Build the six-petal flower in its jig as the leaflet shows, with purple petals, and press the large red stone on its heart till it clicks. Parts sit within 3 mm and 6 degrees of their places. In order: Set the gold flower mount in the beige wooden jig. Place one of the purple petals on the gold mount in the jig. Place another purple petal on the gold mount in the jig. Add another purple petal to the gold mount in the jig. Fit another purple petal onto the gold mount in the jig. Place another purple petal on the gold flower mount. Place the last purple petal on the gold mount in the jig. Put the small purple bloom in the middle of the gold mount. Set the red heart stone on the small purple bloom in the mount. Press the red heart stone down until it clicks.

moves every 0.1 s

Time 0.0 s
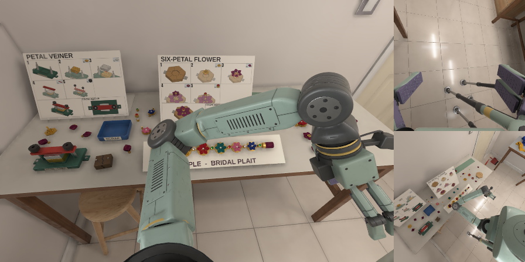C545 R581591287549580466496463407120e482594333

hold
R491500508501497500500
R477500520502492500500
R465500529502488500500
R460500533502487501460
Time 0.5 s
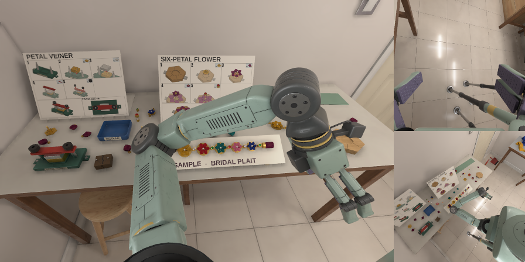C545 R571591296553581474508465407119e471596331

R458500536503486501460e455509483
R457499537503485501460e457509480
R457500536503485502460e460507479
R457500536503485502460
R458500536503485502460
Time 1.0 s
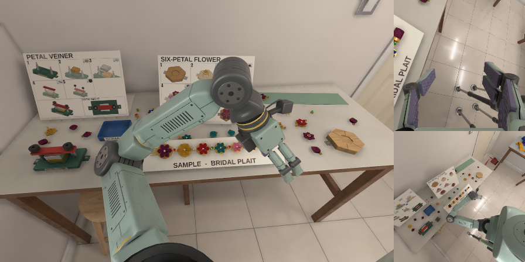C545 R548591315556583493533470411080e448601320

R457500537503485502500
R457500536503486503500e461491472
R458500536503486503500e465488473
R458500537503485503500
R458500537503485502500e478496477
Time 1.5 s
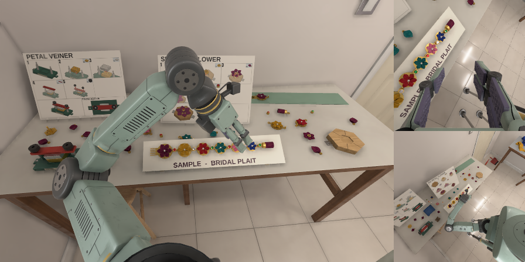C545 R527591333553584510555476420054e430599306

R458499536503485502500e474486473
R457499537502485503500e476484475
R458500536502485503500
R458500537502485503500
R458500536502485503500
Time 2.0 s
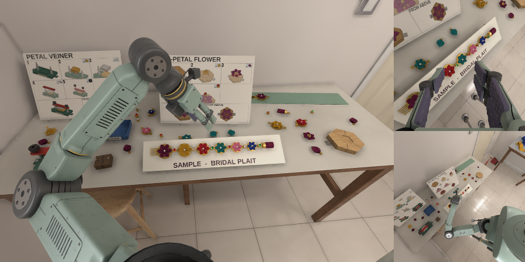C545 R504591352544586527576481438054e420594294

R458500536502485503500
R458500537502484503500
R457500538502484504500e497493497
R459500537502485504500
R459500537502485503500
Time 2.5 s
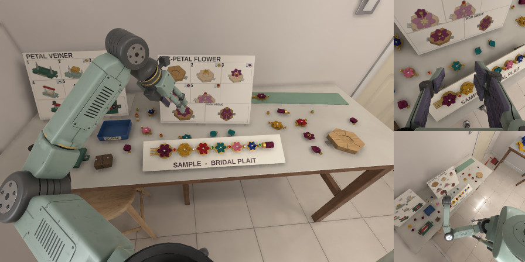C545 R479591374528587540592487463054e417590291

R459499537501485503500
R458499538501485504500
R459500538501485504500
R460500537501485504500
R460500537501485504500e508489513
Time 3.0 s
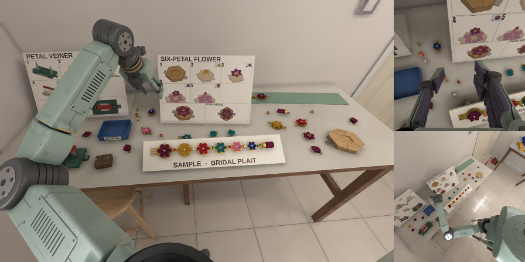C545 R456591393511588546599494489054e418583293

R460500538501485504500
R461501538501485503500
R461504537501485503500
R468510531500487503500
R477518523500489503500
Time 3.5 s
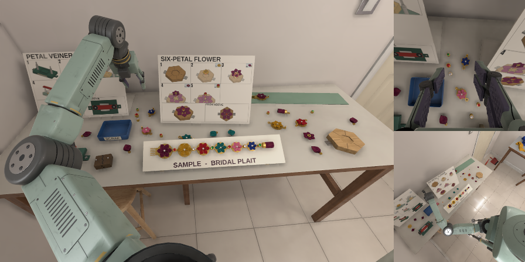C545 R436594411494589546599499515054e424577302

R489516513501493502500
R497509505
hold
hold
hold
hold
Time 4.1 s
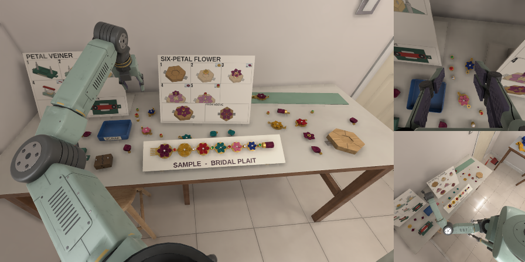C545 R435597413491588546598500519054e425578303

B501501501
B504505505
B509513511
B516522519
B522530526
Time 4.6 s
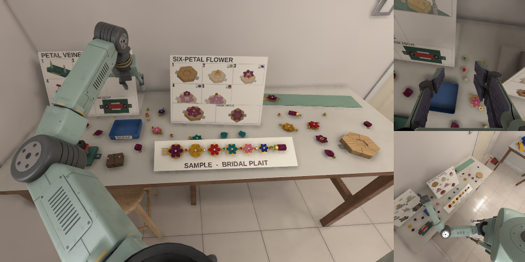C545 R435597413491588546598500519054e428578304

B525534531
R499500500500500500500 B527537533
B528539534
B526537532
R501500500 B524533529
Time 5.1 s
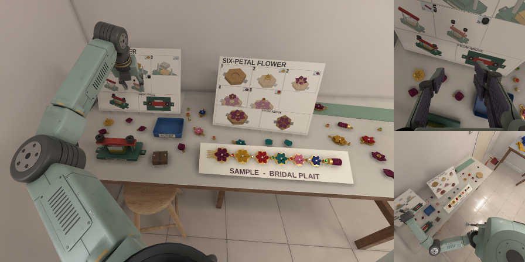C545 R435597413491588546598500519054e429578303

B519527524
B514520518
B508511510
hold
hold
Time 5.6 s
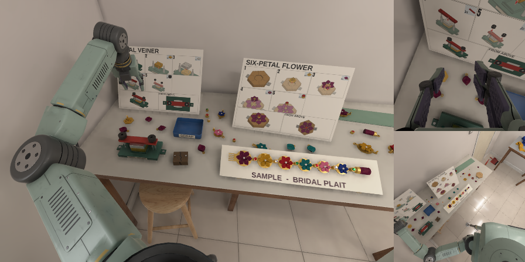C545 R435597413491588546598500519054e425578303

hold
hold
hold
hold
R487503497500497500500
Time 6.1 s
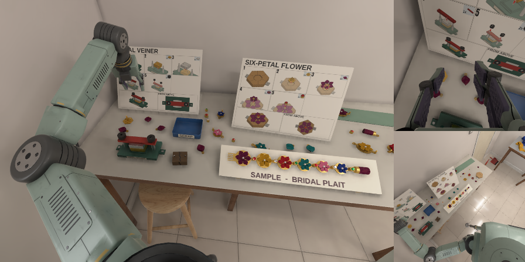C545 R435597413491588546598500519054e425578303

R473509495500495500500
R468521494500493500500
R473533495500492500500
R482540496500492500500
R489540498500492500500
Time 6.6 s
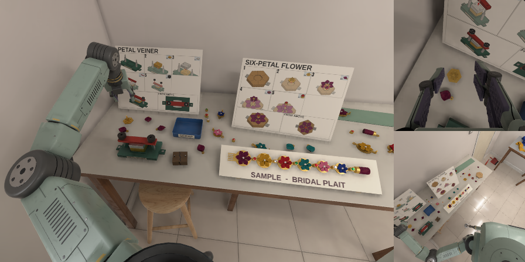C545 R421612411485588544594500533054e422585298

R495534499500494500500
R499526499500495500500
R500514499
hold
hold
hold
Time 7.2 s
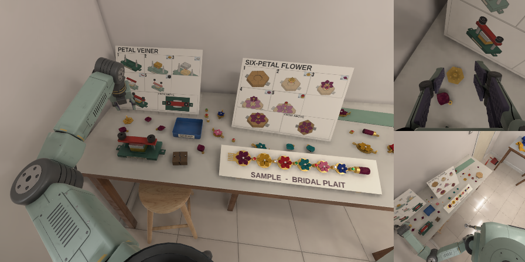C545 R420621410482588544592500538054e421590297

hold
R495511499500500500470
R490521498
R492526498
R497523499
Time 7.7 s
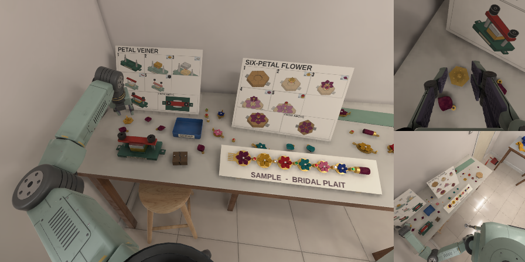C545 R418630410482588543592500538038e421594295

R500517499
R500512500
R500506500
hold
hold
R500500500499500500476
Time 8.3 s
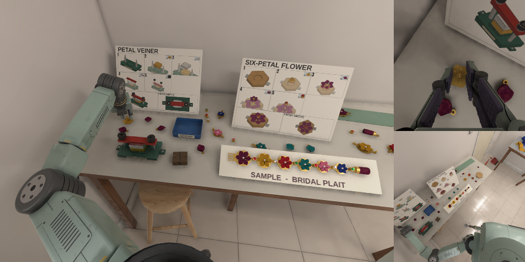C545 R417634409482588544592500538024e421597294

hold
hold
R500499500
hold
hold
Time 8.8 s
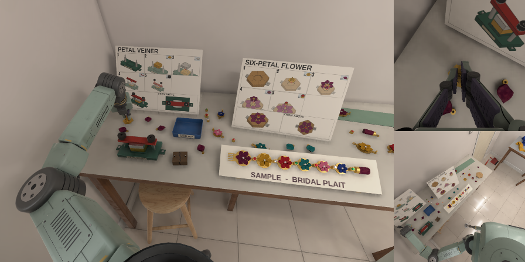C545 R418634410482589543592500538005e421596295

hold
hold
hold
hold
R501484498500499500500
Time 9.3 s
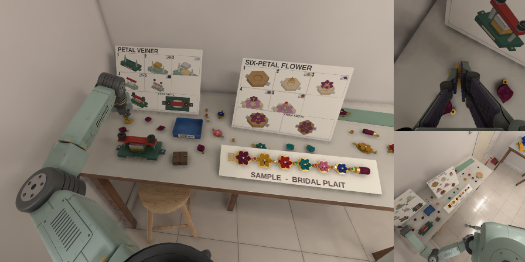C545 R418634410482589543592500538004e421596295

R504467496500497500500e499488501
R513458488500496500500
R523463481500495500500
R529470473500494500500
R535477468499494500500
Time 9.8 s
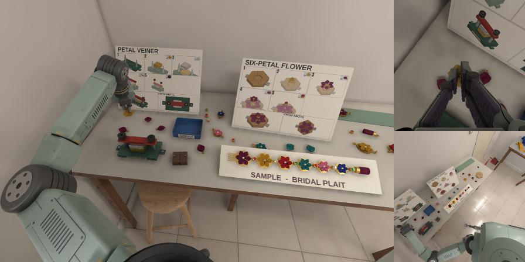C545 R426616402479588542589500545004e418590293

R537485466499494500500
R539491464499494500500
R538495464499494499500e496495494
R539498465499494499500e493479491
R540500464499494499500e493470491
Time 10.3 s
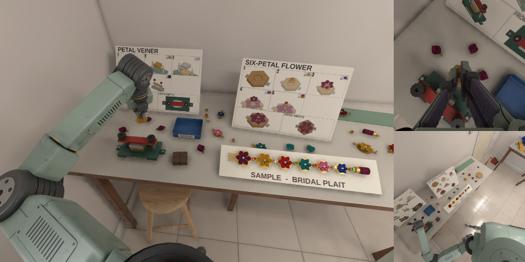C545 R446610383474588540584500555004e415586288

R538501465499494500500e497466495
R533501470499495499500e500464497
R525501476499496499500e501472498
R513501486e501487499
R505502495
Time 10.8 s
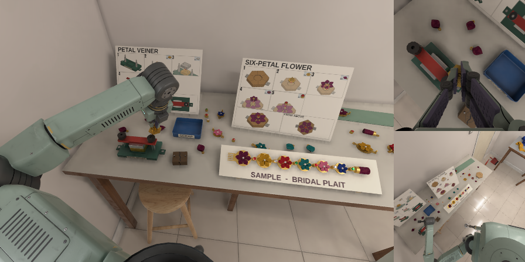C545 R461610370471588537579500561004e414572286

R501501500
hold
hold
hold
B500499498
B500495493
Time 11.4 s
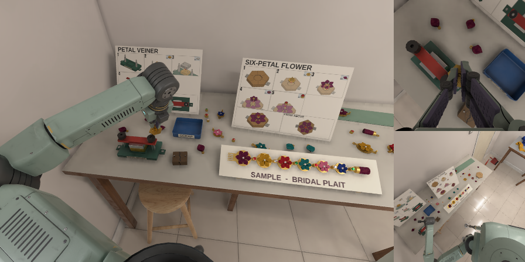C545 R461611370472588537579500561004e414572286

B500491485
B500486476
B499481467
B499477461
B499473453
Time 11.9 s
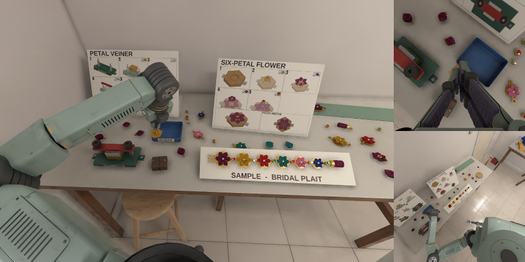C545 R461611370472588537579500561000e414572286

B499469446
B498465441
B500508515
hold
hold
